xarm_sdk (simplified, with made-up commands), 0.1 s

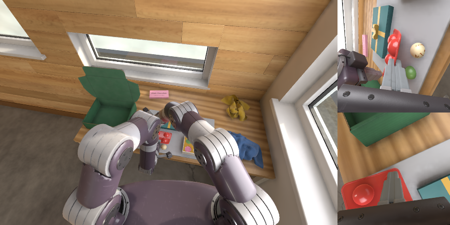R 528 150 63, 22 49 -84, 91 -42 0, 0. L 420 75 76, 81 -14 -57, -56 10 -82, 2. Base. Camera 17 3 895, 60 1 -80, 3 -100 0
right.set_servo_cartesian([527.8, 150.3, 63.3, 179.9, -32.4, 65.4])
right.set_gripper_position(0)
left.set_servo_cartesian([420.4, 74.9, 76.0, -124.6, 0.0, -99.8])
left.set_gripper_position(20)
base.move(0.0, 0.0, 0.0)

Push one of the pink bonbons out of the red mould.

right.set_servo_cartesian([526.9, 121.0, 72.3, 180.0, -32.4, 65.3])
left.set_servo_cartesian([420.1, 75.2, 75.6, -124.6, 0.0, -99.8])
left.set_gripper_position(1)
base.move(-0.1, 0.1, 0.0)
